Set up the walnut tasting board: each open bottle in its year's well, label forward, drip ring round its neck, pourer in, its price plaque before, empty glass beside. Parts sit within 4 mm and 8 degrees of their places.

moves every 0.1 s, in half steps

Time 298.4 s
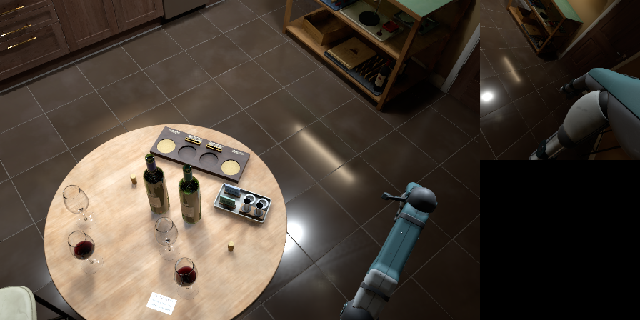C554 R651794424501600500552500585096t515488623i521606624m504606625e598784332

hold
R500496500
R500488500e500488500
R500478500e499474497
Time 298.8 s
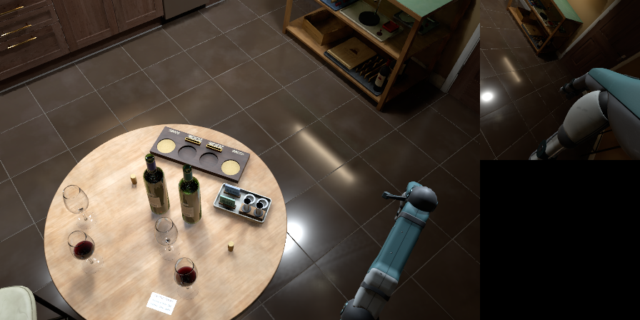C554 R651792424501600500552500585096t515488623i521606624m504606625e598784332

R500466500e499462497
R500456500e502460501
R500448500e504462506
R500446500e505464509
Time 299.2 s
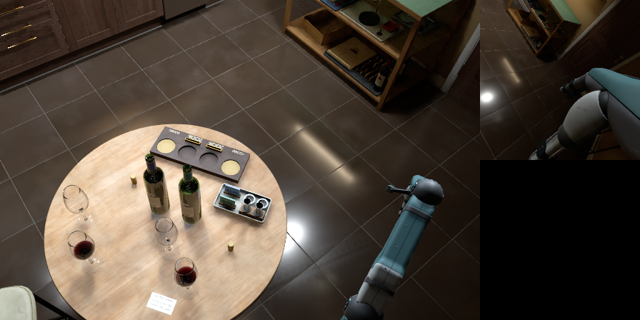C554 R651782424501600500552500585096t515488623i521606624m504606625e598776333

R500454500e503460504
R500458500e500458500
R500458500e500458500
R500456500e502458501
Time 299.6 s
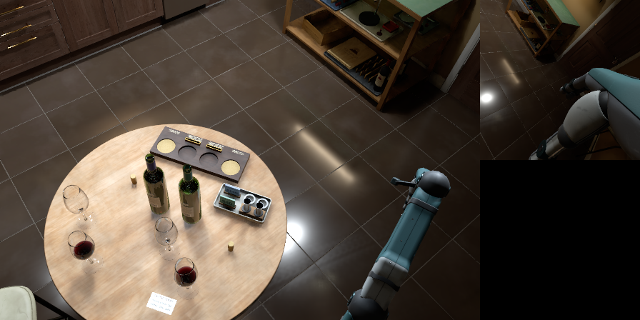C554 R651772424501600500552500585096t515488623i521606624m504606625e598767333

R500456500e500458500
R500460500e499456497
R500460500e499456497
R500458500e500458500
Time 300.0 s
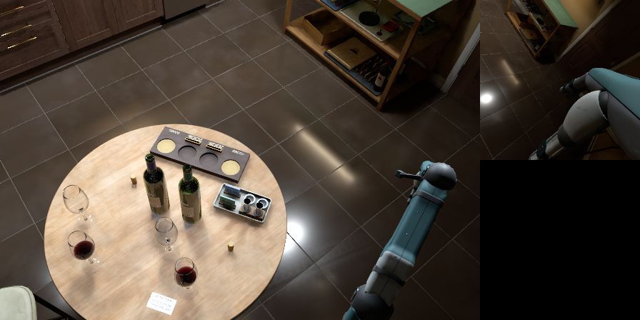C554 R651763424501600500552500585096t515488623i521606624m504606625e598758333

R500458500e500458500
R500460500e498458499
R500458500e500458500
R500458500e500458500
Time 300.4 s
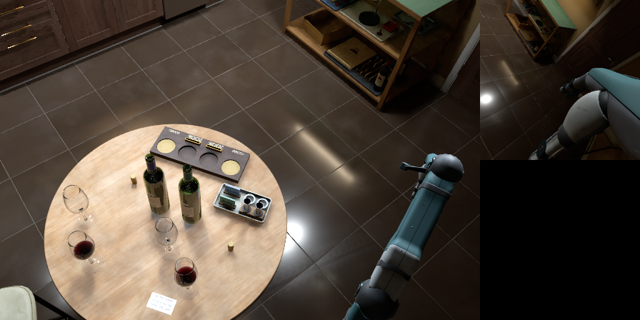C554 R651754424501600500552500585096t515488623i521606624m504606625e598749333

R500458500e500458500
R500458500e500458500
R500462500e498454495
R500472500e493450490
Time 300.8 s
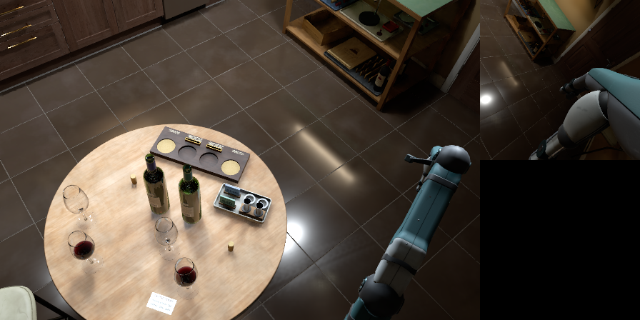C554 R651746424501600500552500585096t515488623i521606624m504606625e598740333

R500484500e495468491
Re497490496
hold
hold
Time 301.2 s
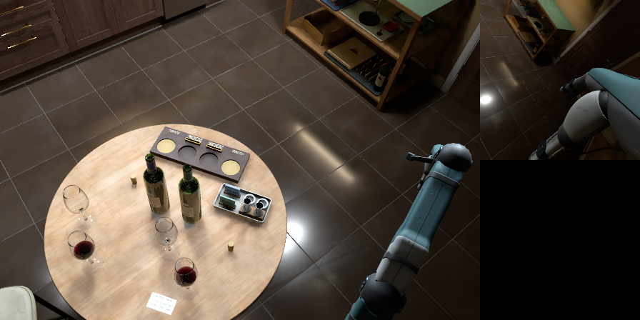C554 R651745424501600500552500585096t515488623i521606624m504606625e598735332

hold
R504502491502506501500
R508506482505512504500
R514510469508518506500
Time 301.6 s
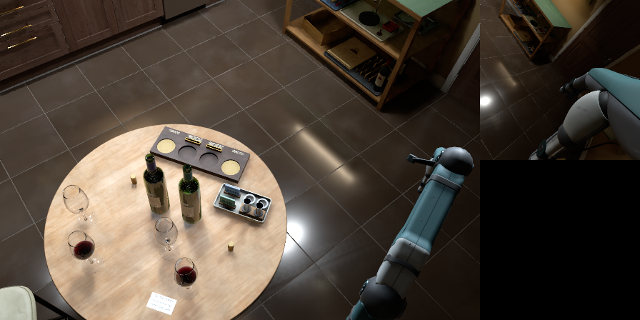C554 R652746422498600502557499582096t515488623i521606624m504606625e597733329

R519514460512524508500
R521516455515530509500
R523518451515532509500
R523518451515530509500
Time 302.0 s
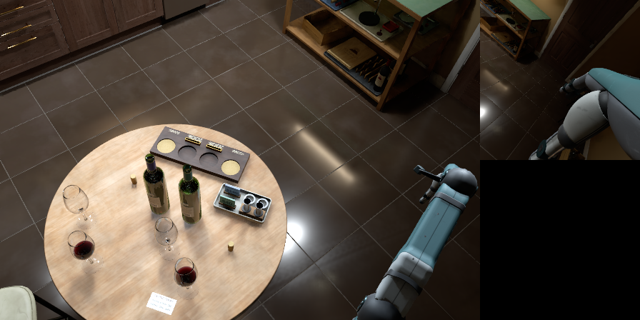C554 R657750413493599514574496567096t515488623i521606624m504606625e591727317

R525520452515530509500
R526520450515530509500
R524518449517530510500
R524518449517530510500
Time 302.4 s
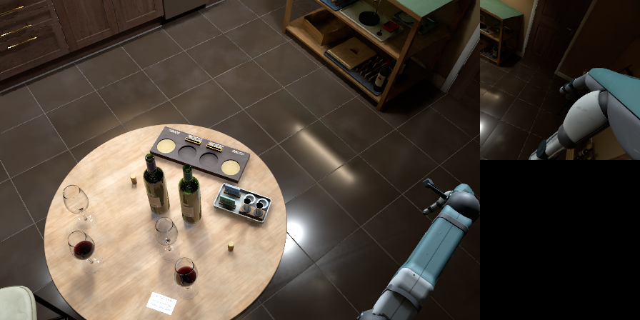C554 R661754403491595528587494548096t515488623i521606624m504606625e586723307

R524518449517530510500
R526520450518530508500
R526520450518530508500
R524520449518528508500
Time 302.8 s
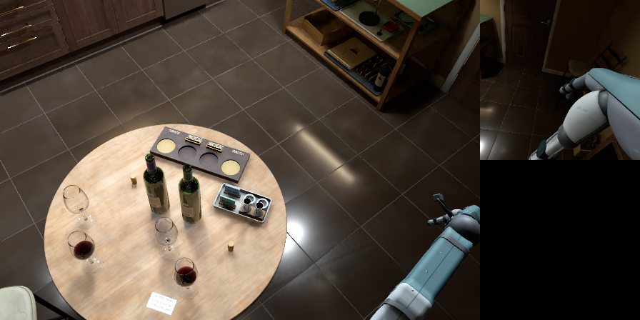C554 R666758394492590543596495527096t515488623i521606624m504606625e581721299

R523520451516528508500
R522518453516528508500
R520516457516526508500
R516514466513520506500
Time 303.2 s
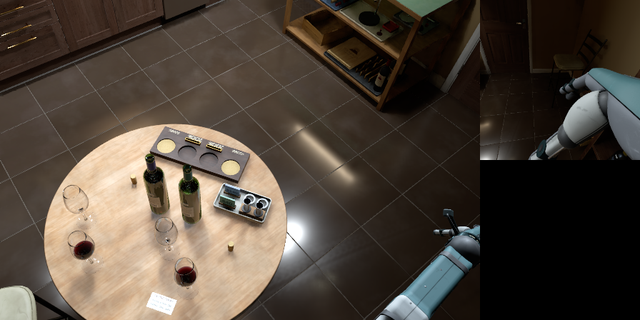C554 R670761385497583555600499508096t515488623i521606624m504606625e576720294

R512510475507514503500
R507506486
R503502495500502500500
hold
hold
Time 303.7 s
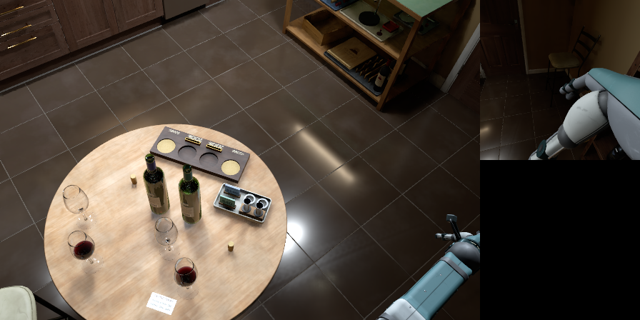C554 R671762383498582557600500503096t515488623i521606624m504606625e575720293

hold
B500500503
B500500509
B500500517
B500500524
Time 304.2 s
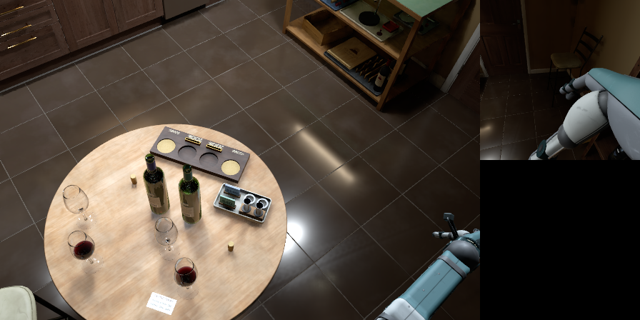C554 R670762384497582557600500505096t515488623i521606624m504606625e574720293

B500500531
R499498502500500500500 B500500537
B500500543
B500500548
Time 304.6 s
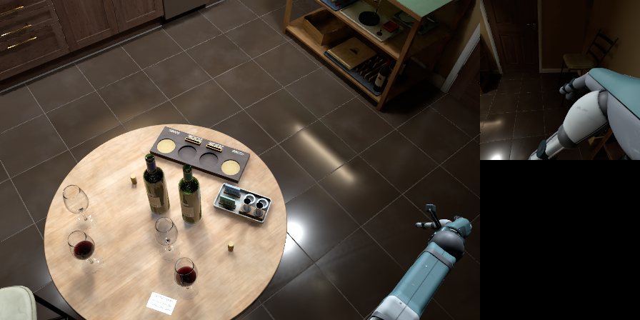C554 R657762394491582557599500516096t515488623i521606624m504606625e573720292

B500500554
B500500559
R498500499 B500500564
B500500569
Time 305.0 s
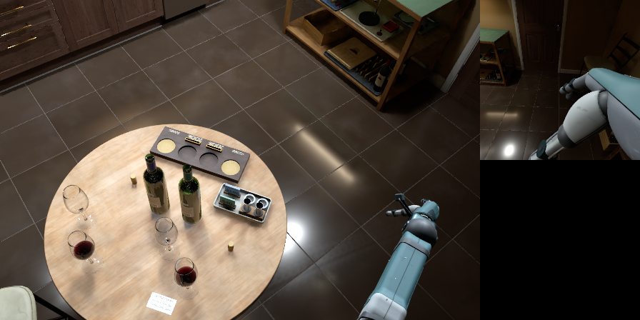C554 R636762405481582554594500533096t515488623i521606624m504606625e571720290

B500500573
R499500502 B500500576
B500500579
B500500581
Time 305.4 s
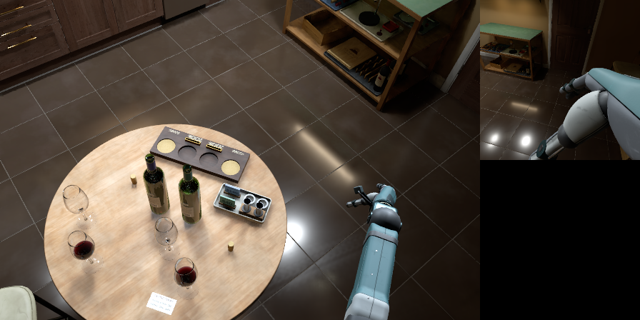C554 R606762414469582548584500554096t515488623i521606624m504606625e568720288

B500500583
B500500585
B500500586
R498500499 B500500586
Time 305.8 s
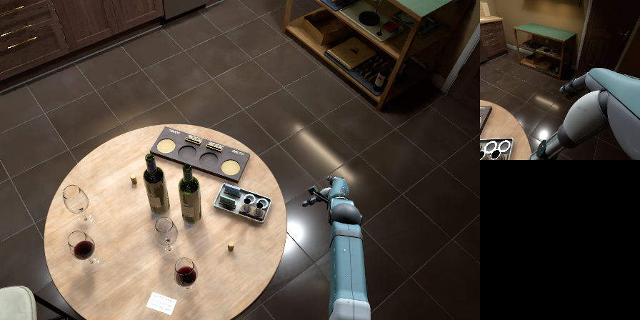C554 R571762416458582539568500573096t515488623i521606624m504606625e566720284

B500500586
B500500585
R500500500 B500500584
B500500582
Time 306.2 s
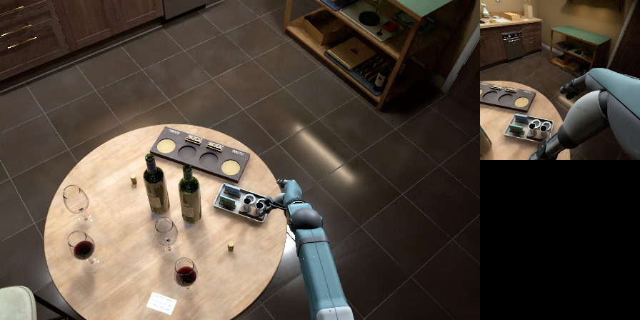C554 R536762409450582527548500588096t515488623i521606624m504606625e565720281

B500500580
B500500576
B500500573
B500500569
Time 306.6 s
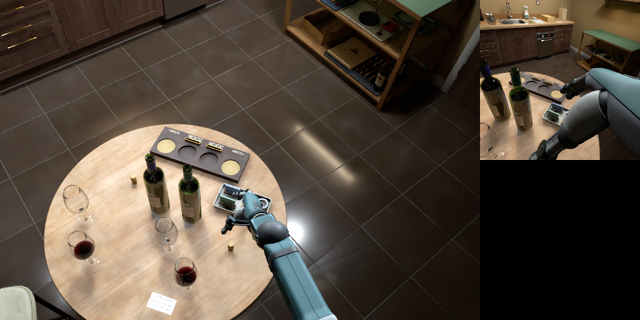C554 R508762396445582515526500596096t515488623i521606624m504606625e565720277

B500500564
R500500500 B500500559
B500500554
B500500549
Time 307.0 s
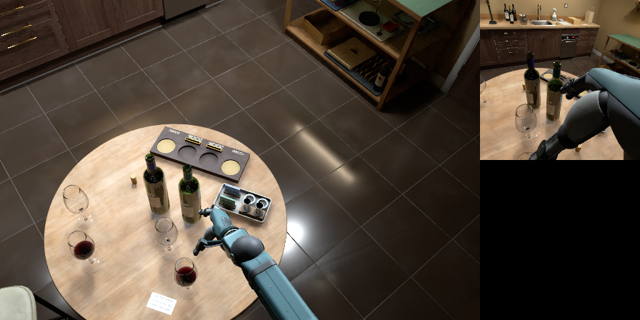C554 R488762381443582505509500600096t515488623i521606624m504606625e566720274

R500500500 B500500543
B500500536
B500500530
B500500524
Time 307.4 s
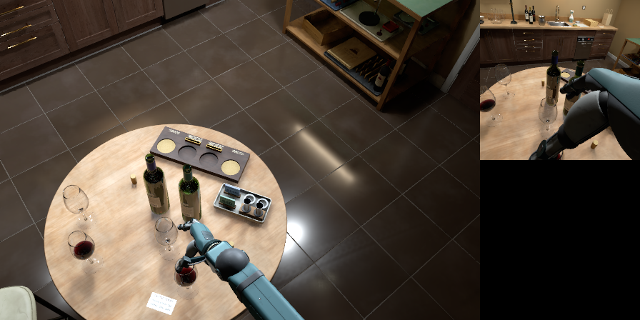C554 R477762370443582499497500600096t515488623i521606624m504606625e566720272

R500500500 B500500517
R501500503 B500500509
B499500504
B497500502
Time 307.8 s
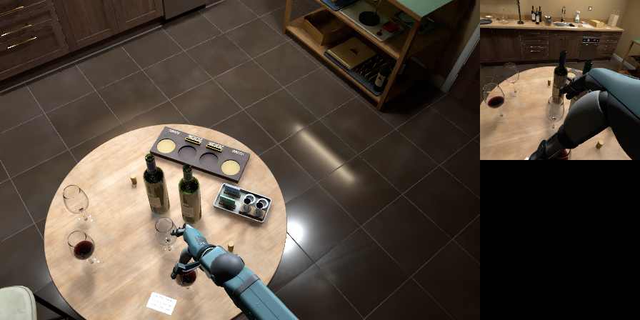C554 R474762366443582497494500600096t515488623i521606624m504606625e566720272

B493500504
B488500508
B482500511
B477500514
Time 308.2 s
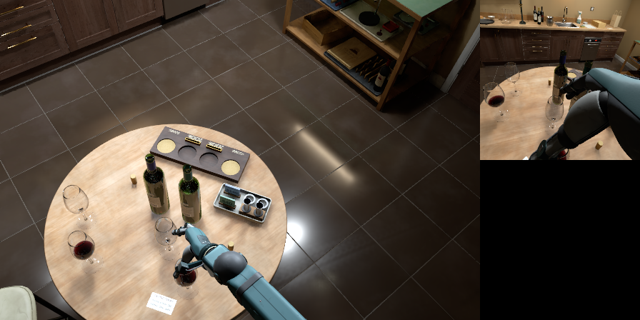C554 R476762367443582496492500600096t515488623i521606624m504606625e570720275

B473500517
B469499521
R499500497 B464499524
B459499525
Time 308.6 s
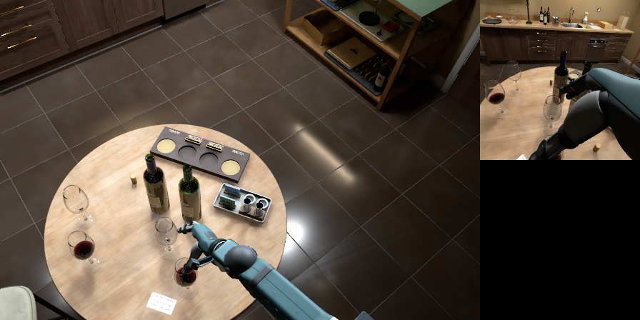C554 R481762369443582492486500599096t515488623i521606624m504606625e580720283

B455499527
B452499530
B448498533
B444498536
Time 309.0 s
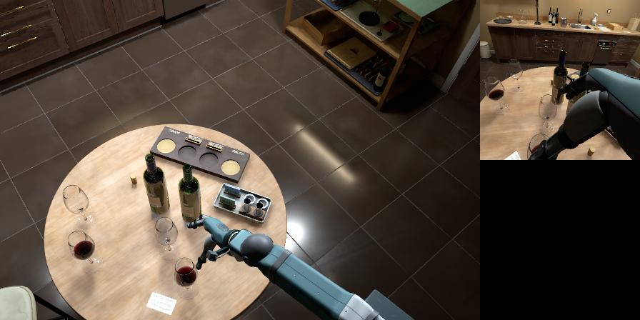C554 R488762373444582487477500597096t515488623i521606624m504606625e595720296

B441498536
B438498538
B435498541
B433497542
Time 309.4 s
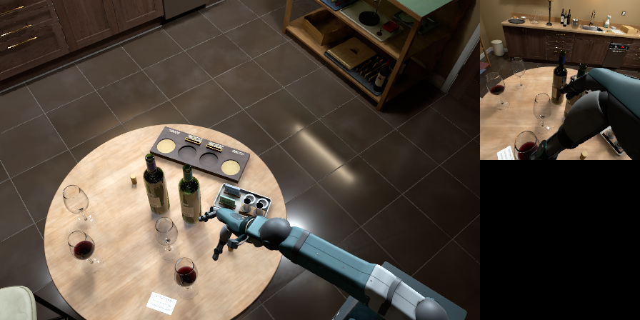C554 R498762380446582481466500594096t515488623i521606624m504606625e613720316

B431497544
B428497544
B427497545
B426497546
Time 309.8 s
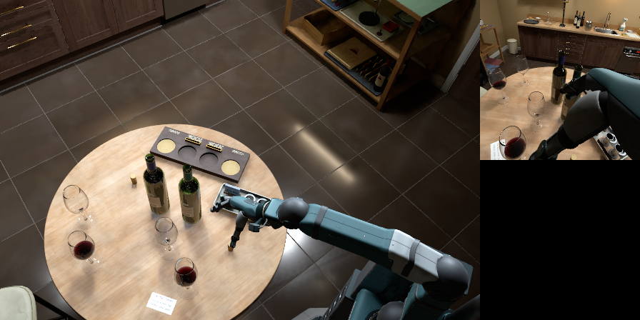C554 R507762388449582474454500589096t515488623i521606624m504606625e630720340

B425497547
B424497547
B424496548
B424496548
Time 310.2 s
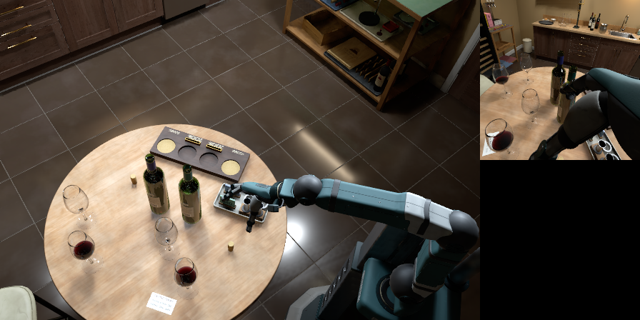C554 R516762399453582467441500581096t515488623i521606624m504606625e644720369

B424496547
R498500499 B425497546
B425497545
B427497545
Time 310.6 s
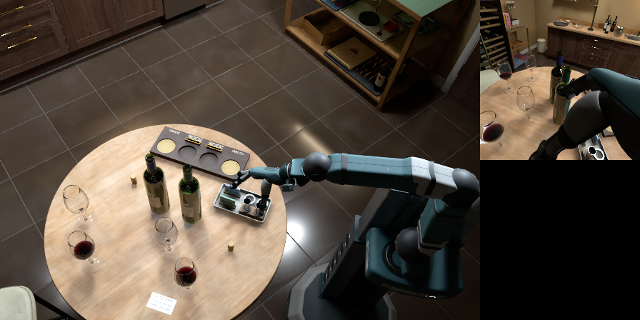C554 R523762411459582460431500572096t515488623i521606624m504606625e655720399

B428496546
B430497544
B432497541
B435497540
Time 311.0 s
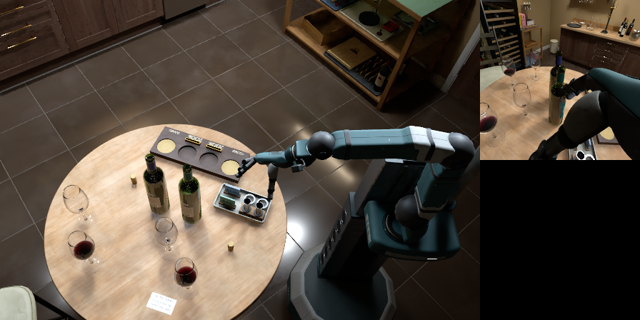C554 R529762422464582455422500562096t515488623i521606624m504606625e660720428

B437497539
B441497535
B444498534
B447498531
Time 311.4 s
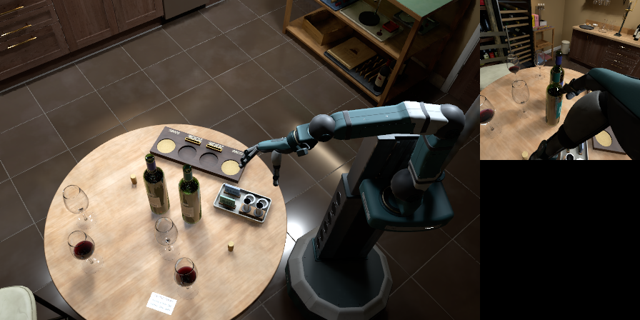C554 R532762433470582451415500553096t515488623i521606624m504606625e662720454

B451498530
B455498528
B459498525
B463499521
